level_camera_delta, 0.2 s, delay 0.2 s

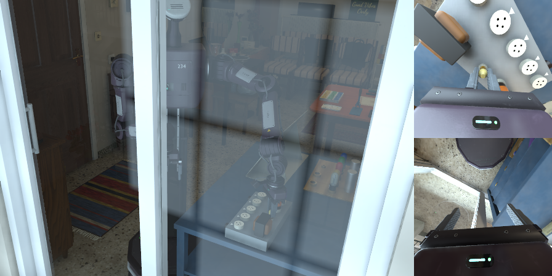R -149 834 1467, 0 100 0, 99 0 11, 110. L 285 884 1302, 0 100 1, -26 -1 97, 19. Base. Camera 961, 1 40 91, 100 -3 0

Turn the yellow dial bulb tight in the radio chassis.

R499500501500500500500 L499496501500500500511 B500500500
